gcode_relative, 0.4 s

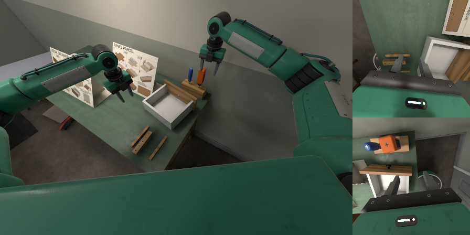R 679 -235 282, 3 -2 -100, -56 -83 0, 66. L 579 204 228, 3 -3 -100, 68 -74 4, 44. Base. Head -6 55. Camera 128 -7 669, 56 -6 -83, -10 -100 0

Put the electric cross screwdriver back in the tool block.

T1 G91 G1 X-66.8 Y5.1 Z-6.0
